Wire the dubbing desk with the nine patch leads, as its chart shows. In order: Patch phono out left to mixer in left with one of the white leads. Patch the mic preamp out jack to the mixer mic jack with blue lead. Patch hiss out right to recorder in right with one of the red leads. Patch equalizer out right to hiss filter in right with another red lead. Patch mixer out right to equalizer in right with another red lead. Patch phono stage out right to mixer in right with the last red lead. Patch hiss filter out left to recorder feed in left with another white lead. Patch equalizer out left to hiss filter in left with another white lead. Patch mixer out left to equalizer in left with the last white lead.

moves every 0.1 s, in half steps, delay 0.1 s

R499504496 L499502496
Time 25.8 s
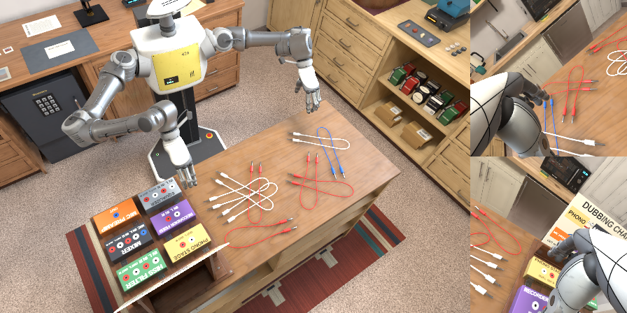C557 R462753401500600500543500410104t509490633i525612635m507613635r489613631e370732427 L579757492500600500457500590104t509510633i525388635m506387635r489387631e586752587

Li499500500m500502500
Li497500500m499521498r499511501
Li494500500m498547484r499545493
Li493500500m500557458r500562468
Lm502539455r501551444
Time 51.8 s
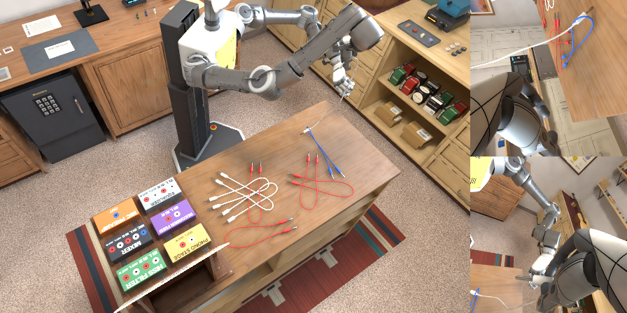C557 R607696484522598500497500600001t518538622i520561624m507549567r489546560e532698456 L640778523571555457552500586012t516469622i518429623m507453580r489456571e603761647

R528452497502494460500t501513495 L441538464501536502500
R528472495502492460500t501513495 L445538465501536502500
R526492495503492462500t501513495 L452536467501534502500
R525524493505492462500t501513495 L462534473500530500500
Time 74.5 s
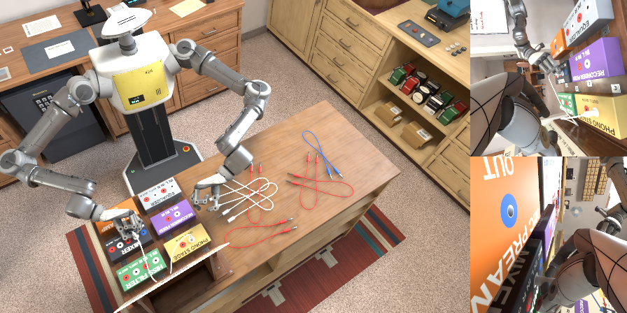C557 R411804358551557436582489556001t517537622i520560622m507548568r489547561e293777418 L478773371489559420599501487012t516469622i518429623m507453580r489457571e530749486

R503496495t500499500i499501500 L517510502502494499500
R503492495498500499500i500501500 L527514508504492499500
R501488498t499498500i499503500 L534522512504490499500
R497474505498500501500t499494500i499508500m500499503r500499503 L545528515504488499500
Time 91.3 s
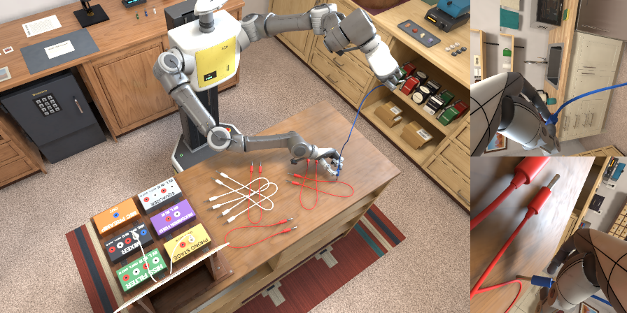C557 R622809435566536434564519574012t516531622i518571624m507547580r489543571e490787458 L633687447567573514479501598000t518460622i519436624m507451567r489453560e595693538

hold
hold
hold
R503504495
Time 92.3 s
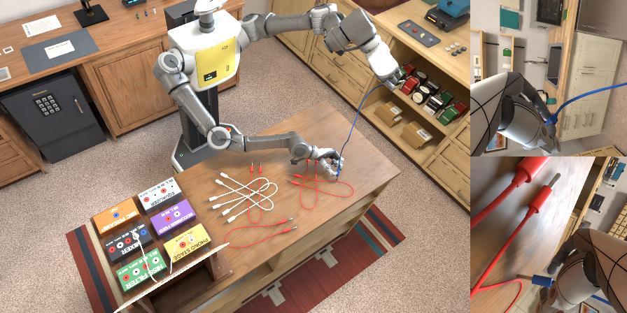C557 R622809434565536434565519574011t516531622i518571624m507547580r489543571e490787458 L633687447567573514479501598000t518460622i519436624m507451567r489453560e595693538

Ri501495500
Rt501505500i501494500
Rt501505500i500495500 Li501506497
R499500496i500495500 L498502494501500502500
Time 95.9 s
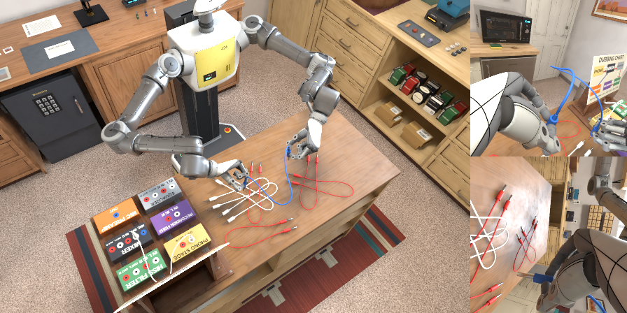C557 R516771396567559455556500583001t518538622i519562624m507549568r489546560e396753435 L555744415430569483476500597000t518460623i518436624m507451567r489453560e602744527

Rt501512495
R504502499t501512495
Rt501512496
Rt500512496
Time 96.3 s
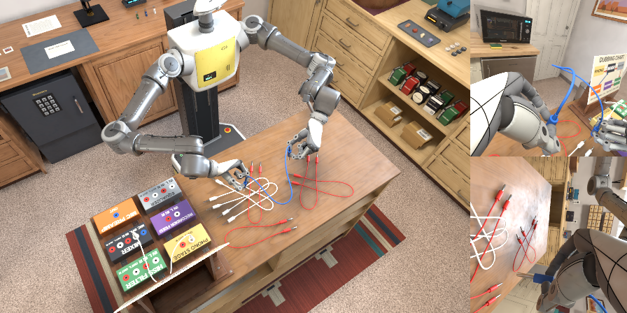C557 R516771396567558455556500583001t518539621i519563624m507549568r489546560e396753435 L555744415430569483476500597000t518460623i518436624m507451567r489453560e602745527

Rt500512496
Rt501512496
Rt501512496
Rt501512496
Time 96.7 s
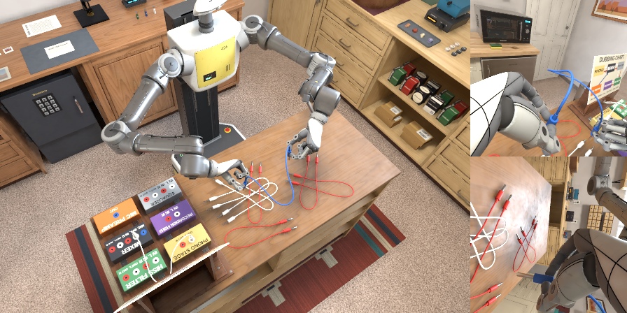C557 R516771396567558455556500583001t518539621i519563624m507549568r489546560e396753435 L555744415430569483476500597000t518460623i518436624m507451567r489453560e602745527

Rt501512496 B499497498
Rt501512496 B497488491
Rt501512496 B494475482
Rt501512496 B490463473
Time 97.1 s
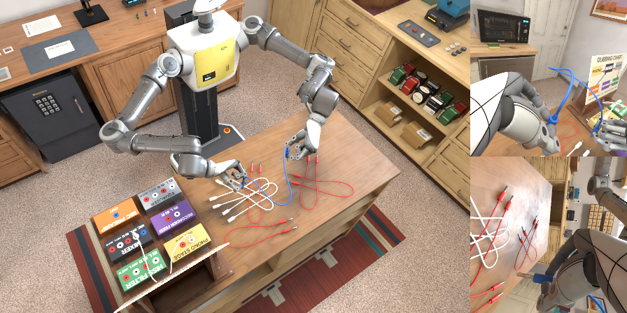C557 R509771394566559453558501582001t518539621i519563624m507549568r489546560e388753435 L549744412429569485479500598000t518460623i518436624m507451567r489453560e597745522

Rt501512496 B487453465
Rt501512496 B484445459
Rt501512496 Lt500494497m500500501 B483439455
Rt500512496 B482437453
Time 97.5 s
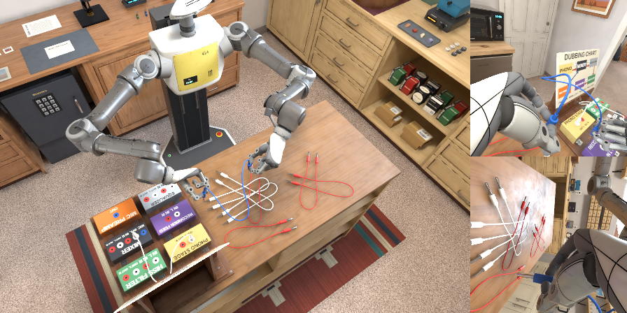C557 R465771383561559446566500575001t518539622i519563624m507549568r489546560e352753438 L507744396428569493490500599000t518460622i518436624m507451567r489453560e569744501

Rt500512496 B482437452
Rt500512495 B482440454
Rt500512495 Lt500494498i501506497 B484445459
Rt500512496 Lt500494498 B487452464
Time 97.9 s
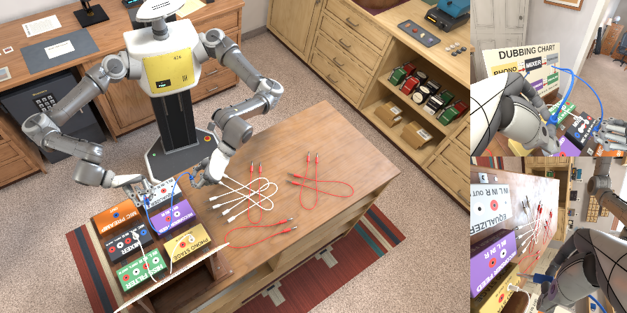C557 R415771377553558439576500565001t518539621i519563624m507549568r489546560e310753446 L458744385428570502503499600000t518460622i519436624m507451568r489453560e534744481

Rt500512496 Lt500494497 B490463472
Rt500512496 Lt500494497 B493475481
Rt500512496 Lt500493498 B497487490
Rt500512496 Lt500493498
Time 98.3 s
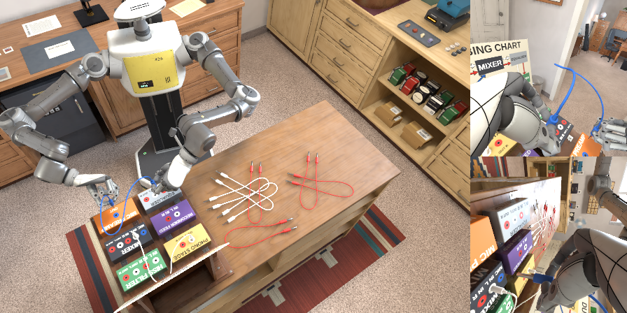C557 R392771377550558436579500561001t518539621i519563624m507549568r489546560e292753451 L435744382428570506509500600000t518460622i519436624m507451568r489453560e517745474

Rt500512496 Lt500493498
Rt500512496 Lt500493498
Rt500512496 Lt500493498
Rt500512496 Lt500494498
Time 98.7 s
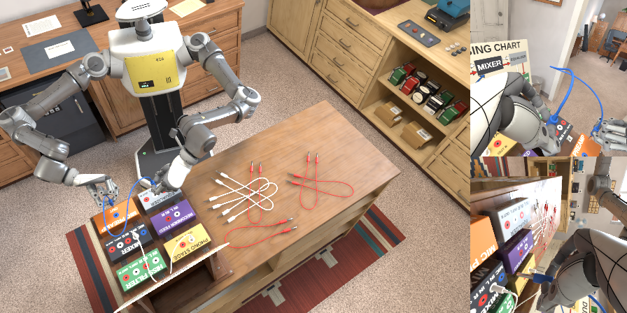C557 R393771377549559436579500561001t518539622i519563624m507549568r489546560e292753452 L436744382428569507509500600000t518460623i519436624m507451568r489453560e517745473

Rt500512495 Lt500494497
Rt500512495 Lt500494497
Rt500512496 Lt500494498
Rt500512496 Lt500493498
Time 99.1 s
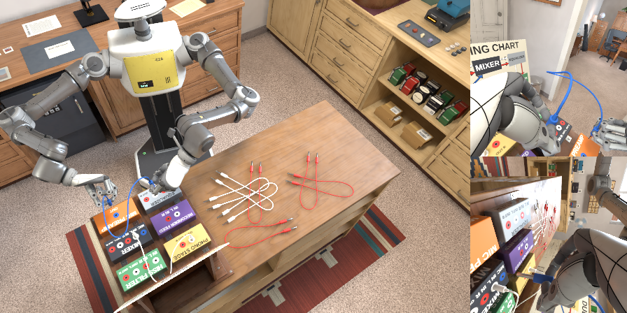C557 R393771377549559436579500561001t518539621i519563624m507549568r489546560e292753452 L436744382428569507509500600000t518460622i519436624m507451568r489453560e516745473

Rt500512496 Lt500493498
Rt500512496 Lt500493498
Rt500512496 Lt500494497
R495526503500498500500t500512496 L494522491500498500500t500494497
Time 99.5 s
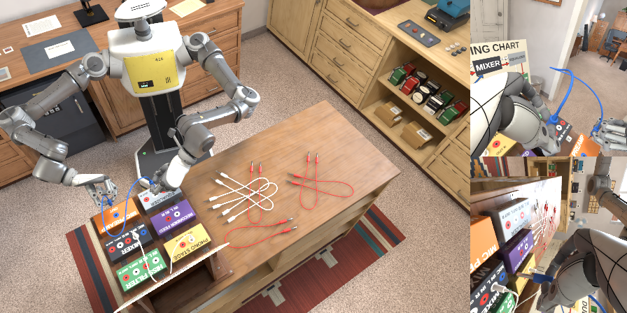C557 R393771377549558436579500561001t518539622i519563624m507549568r489546560e292753452 L436744382428569507509500600000t518460622i519436624m507451568r489453560e516745473

R482562511500494500500t500512496 L481552482500492500500t499494497
R476592512500494500500t500512496 L469574475500490500500t499493497i501507497
R480602509502494501500t500512496e476534529 L464578474500488500500t499493497
R491578504t500512495e483520521 L477560481500490500500t499493498i501506498
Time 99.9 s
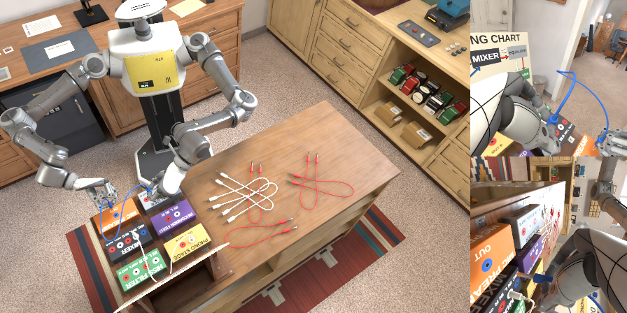C557 R388786380552559438577500564001t518539622i519563624m507549568r489546560e289760456 L430756378428570502503499600000t518460622i519436624m507451568r489453560e513751472

R498538501t500512495 L491530490t499493497
Rt500512496 Lt499493498
Rt500512496 Lt499493498
R503502497500500500500t500512496 Lt499493498
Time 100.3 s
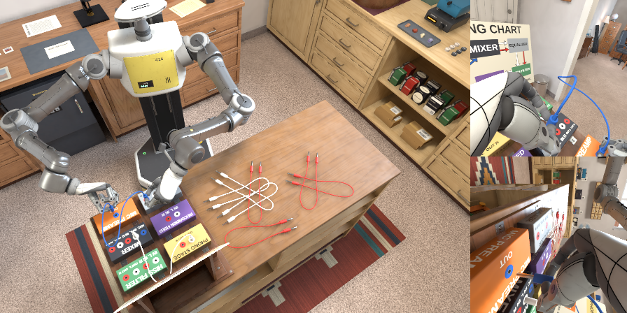C557 R388791380552559438577500564001t518539621i519563624m507549568r489546560e289762456 L428759377428570500500500600000t518460622i519436624m507451568r489453560e512753471

Rt500512496 Lt499493497
Rt500512496 Lt499494497
Rt500512496 L501504496t499494497
R502502499t500512496 Lt499494497
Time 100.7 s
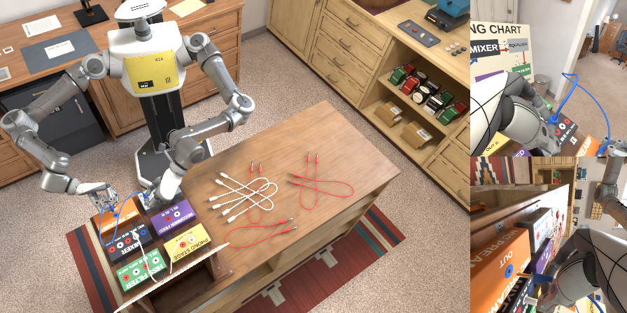C557 R388791380552559438577500564001t518539622i519563624m507549568r489546560e289762456 L428759377428570500500500600000t518460622i519436624m507451568r489453560e512753471

Rt500512496 Lt499493497
Rt500512496 L503502497t499493498
Rt500512496 Lt499493498
Rt500512495 Lt499493497
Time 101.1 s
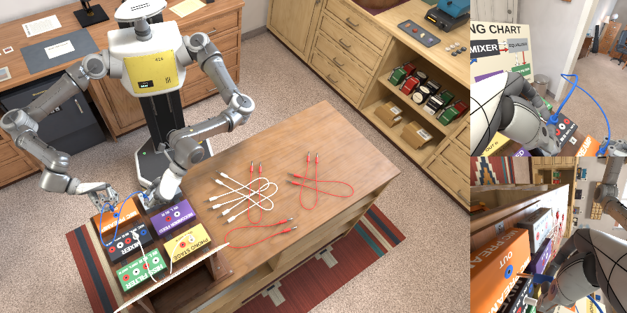C557 R388791380552559438577500564001t518539622i519563624m507549568r489546560e289762456 L428759377428570500500500600000t518460622i519436624m507451568r489453560e512753471

Rt500512495 Lt499493497
Rt500512496 Lt499493497
R501506496501500496500t500512496 Lt499493497
R501516496503500489500t500512496 Lt499493497
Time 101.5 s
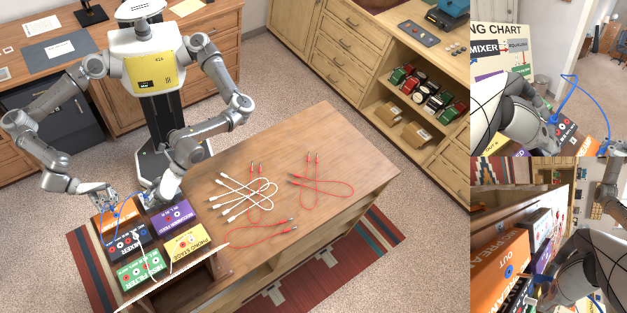C557 R388791380553559438577499564001t518539622i519563624m507549568r489546560e289762456 L428759377428570500500500600000t518460622i519436624m507451568r489453560e512753471

R498522494503500487500t500512496 Lt499493497
R501520496t500512496 Lt499494498
R501516498t500512496 Lt499494498
R503516497t500512496 Lt499493497
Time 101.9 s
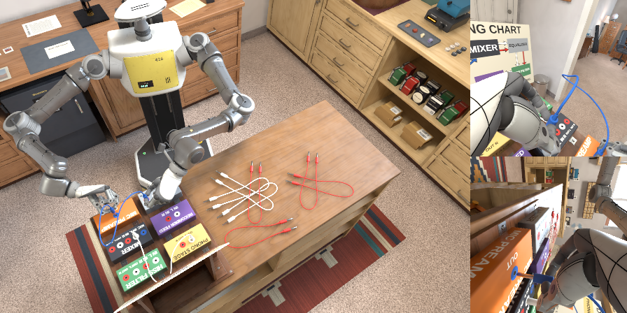C557 R388794380556556439576494564001t518539622i519563624m507549568r489546560e289767457 L428759377428570500500500600000t518460622i519436624m507451568r489453560e512753471

R501516498t500512496 Lt499493497
R501518498t500512496 Lt499493497
R501516498t500512495 Lt499494498
Rt500512495 Lt499494498
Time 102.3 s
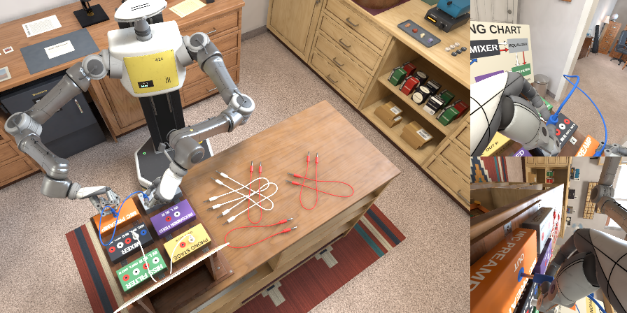C557 R388797380556556439576494564001t518539622i519563624m507549568r489546560e289769458 L428759377428570500500500600000t518460622i519436624m507451568r489453560e512753471

Rt500512496 Lt499493497i501506497
Rt500512496 Lt499493497
Rt500512496 Lt499493497
Rt501520491i504480488m500500501r500500501 Lt499494498
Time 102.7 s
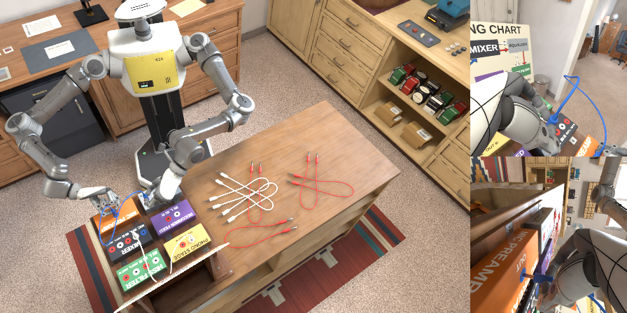C557 R388797380556556439576494564001t518539621i519563624m507549568r489546560e289769458 L428759377428570500500500600000t518460622i519436624m507451568r489453560e512753471

R503506497t503531484i507471479 Lt499494498
R503510497t503533482i507468476 Lt499494498
R501518498t503533482i507468476 Lt499493498
R501524498t503533482m500500499r500500499 Lt499493498
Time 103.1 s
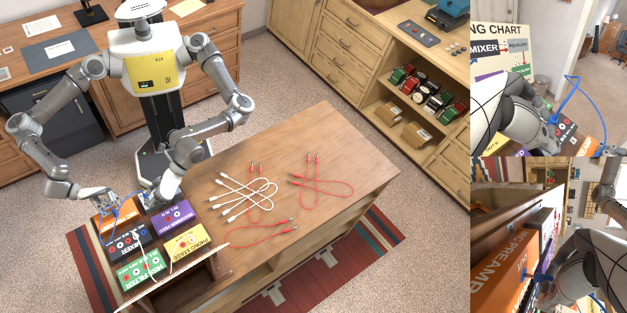C557 R388798380556556439576494564000t518540621i519563623m507549568r489546561e289769458 L428759377428570500500500600000t518460622i519436624m507451568r489453560e512753471

R501526498t503533482 Lt499493498
R503526497t503532482 Lt499494497
R502532499t503532482 Lt499494497
R501534498t503532482e490502511 Lt499494497
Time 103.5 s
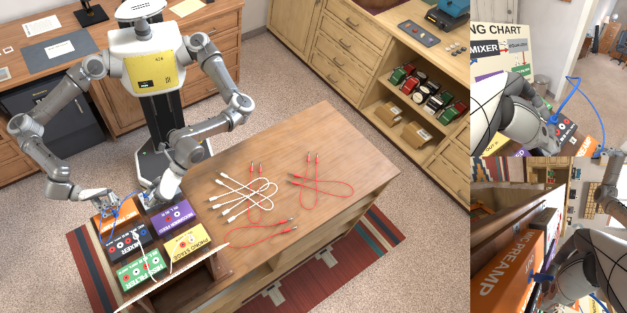C557 R388802380556556439576494564000t518540621i519563623m507549568r489546560e290772458 L428759377428570500500500600000t518460622i519436624m507451568r489453560e512753471

R501534498t503533482e490498509 Lt499493498
R502532499t503532482e490504511 Lt499493498
Rt504533483i508467476e490504511 Lt499493498
Rt504533483 Lt499493498
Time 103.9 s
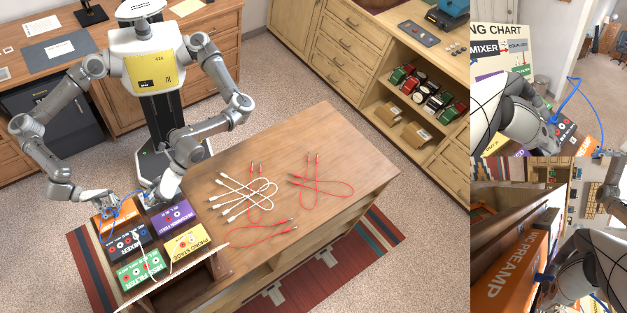C557 R388803379556555438577494564000t518540621i519563623m507549568r489546560e290772458 L428759377428570500500500600000t518460622i519436624m507451568r489453560e512753471

Rt504533483 Lt499493498
Rt504533483 Lt499493497
R501528498t502519492i504480489 Lt499494497
R501522498t500502499i500498499 Lt498494497
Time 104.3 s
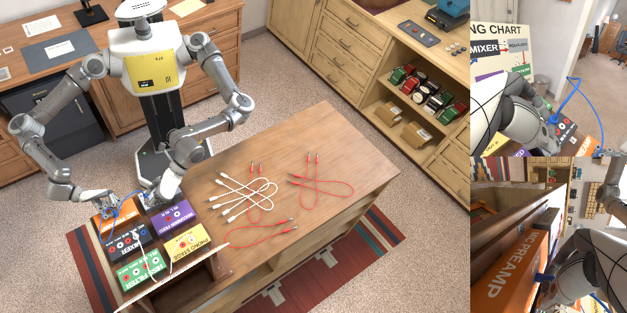C557 R388803379556555438576494564000t518540621i519563623m507549568r489546560e290772458 L428759377428570500500500600000t518460622i519436624m507451568r489453560e512753471

R501514498t500499500i500501500 Lt498494498
R503504495498500501500 Lt498493498
R503492495 L501502496t498493498
R503490497t500499500i500500499 L500504494t498493497
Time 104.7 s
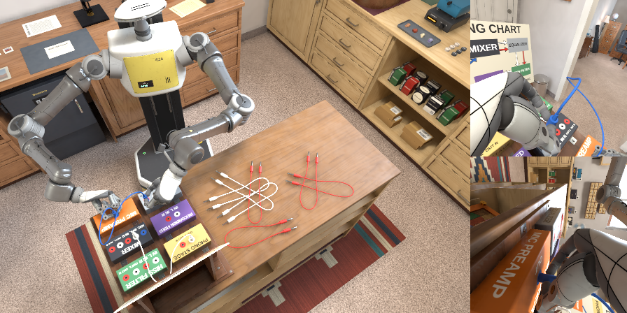C557 R388803379556556438576495564002t518538621i519565624m507549568r489546560e290772458 L428759376428570500500500600000t518460622i519436624m507451568r489453560e512753471

R498482501t499496500i499503499 L489516482500496500500t498493497
R489464507t499493501i499506500m500499505r500498505 L471538460500490500500t498493497
R478440512498500501500t499493501m500499506r500497507 L459560445500486500500t498493497i501507497
R468418512t500497501i500502501m500500506r500498507e458436523 L456580443500484500500t498493497
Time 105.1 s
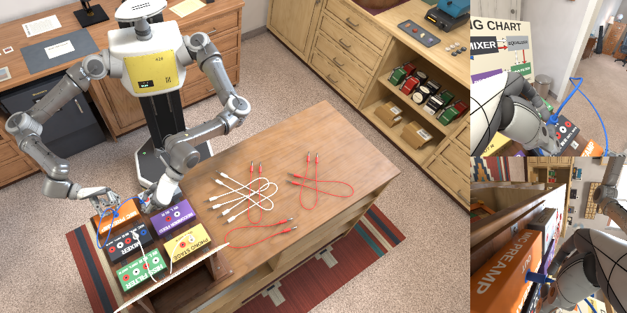C557 R385795381555555438577495564011t517532621i518571623m507547572r489544565e287767460 L423766370428570497495500600000t518460622i519436624m507451568r489453560e504756468

R469410508499498502500m499500507r500500506e464432520 L465594451499486502500t499491497i502508497
R484412500499496502500m499500506r500500504e478442510 L479604466499488502500t499490496i502509496
R507432496499494502500 L492600477498492501500t499489495i502510495
R533458493499492502500m500500502 L499584488t499487495i502512495
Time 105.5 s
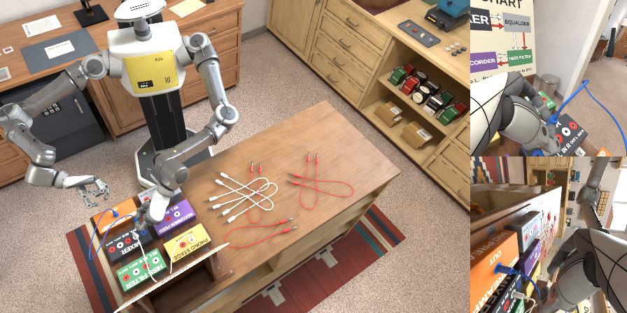C557 R381778382556555438575497566012t516531622i518571624m506547579r489543571e284757460 L417784363428569491487500599000t518460622i519436624m507451568r489453560e495766467

R546478494499494502500 L500554494500498500500t499491497i501508497
R545486497496494501500 L501528498t498494498i500506498m500500499
R531490500 L501510498t498494497
R516496500498498501500 Lt499494497
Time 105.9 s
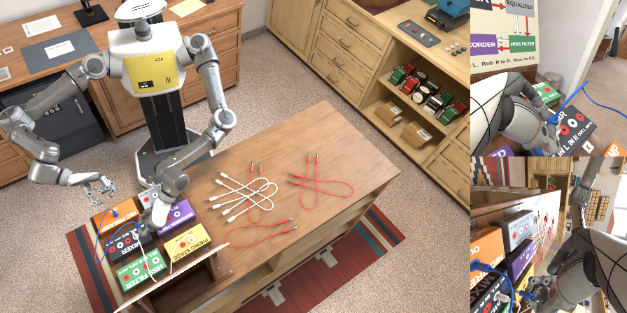C557 R389774382558555439572499569012t517531622i518571624m507547580r489543571e288757455 L417791362429569490486500599000t518460622i519436624m507451567r489453560e494770468

Lt498493497
Lt498493497
Lt498493497
Lt498493497m500500501
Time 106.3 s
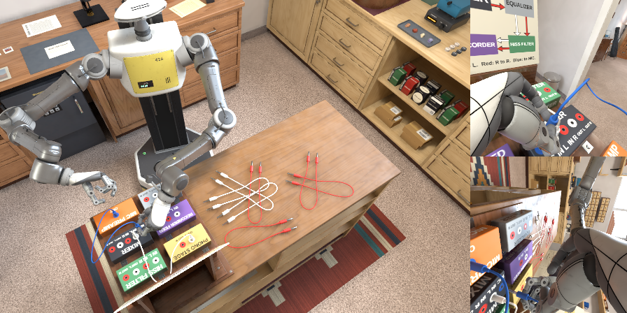C557 R390773382558555439572500569012t517531622i518571624m507547580r489543571e289757455 L416791362429569490486500599000t518460622i519436624m507451567r489453560e494770468

Lt498493497
Lt498493497
Lt498493497
Lt498493497
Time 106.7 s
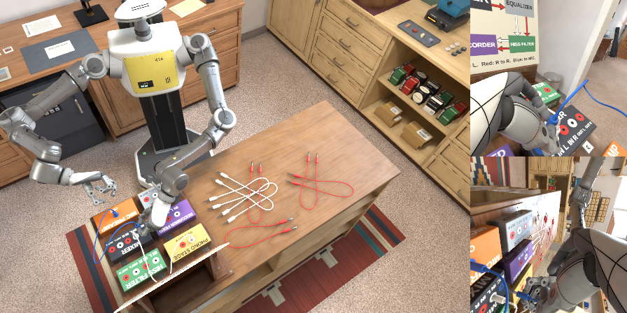C557 R390773382558555439572500569012t517531622i518571624m507547580r489543571e289757455 L417791362429569490486500599000t518460622i519436624m507451568r489453560e494770468

Lt498493497
Lt498493498
Lt498493498
Lt498493497
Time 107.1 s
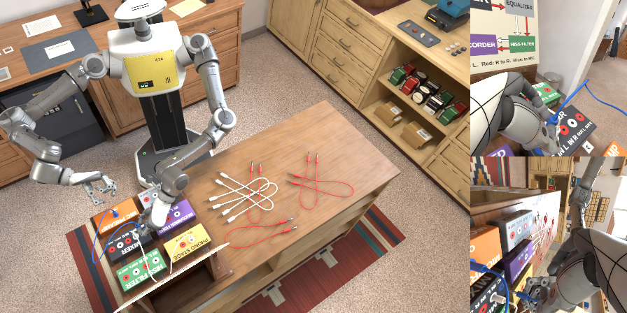C557 R390773382558555439572500569012t517531622i518571624m507547580r489543571e289757455 L417791362429569490486500599000t518460622i519436624m507451568r489453560e494770468

Lt498493497
L503506497501500502500t498493497
L506512498503500510500t498493497
L510518497505500517500t498493497e518516512
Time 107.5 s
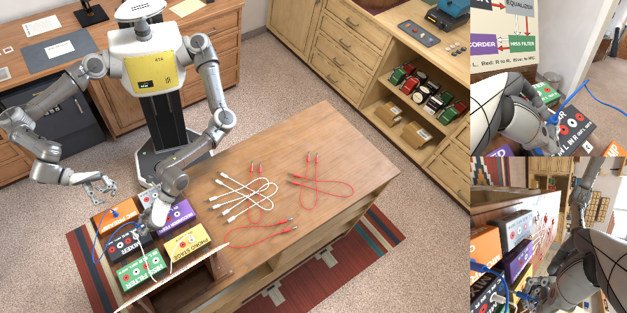C557 R390773382558555439572500569012t517531622i518571624m507547580r489543571e289757455 L417792363427568490486499599000t518460622i519436624m507451568r489453560e494771468

L512522499503500520500t498493498e520520513
L512522499503500520500t498493498i501506497
L508520498t498493497
L505516497t498494497
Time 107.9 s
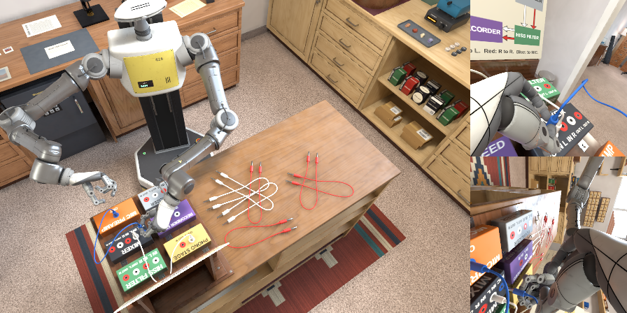C557 R390773382558555439572500569012t517531622i518571624m507547580r489543571e289757455 L418795363419558492487495599000t518460622i519436624m507451568r489453560e496774470

L501518496t498494497
L503520495t498493498
L503520495t498493498
L503518497t498493498
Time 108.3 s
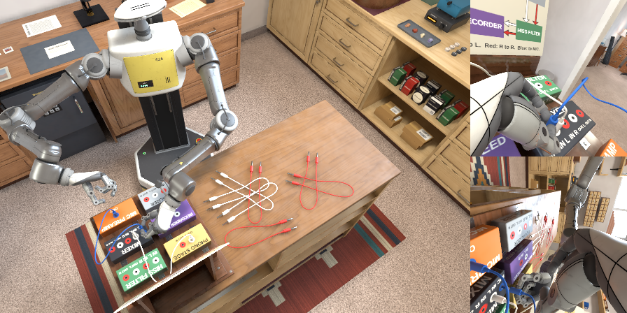C557 R390773382558555439572500569012t517531622i518571624m507547580r489543571e289757455 L418798363419559492486495599000t518460622i519437624m507451568r489453560e495776470

Lt498493497
Lt498493497
Lt498493498
Lt498493498
